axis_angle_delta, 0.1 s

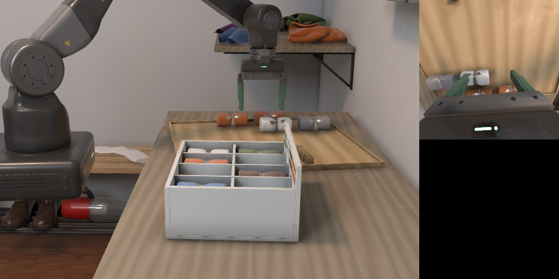R 604 180 88, 0 0 -100, -100 0 0, 96. Base. Camera 363 -1267 419, 7 96 -28, 100 -7 0

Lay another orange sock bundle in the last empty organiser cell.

position: 1.9 5.1 -0.6; rotation: -0.05 0.06 1.00 1.0
base: 0.0 0.0 0.0
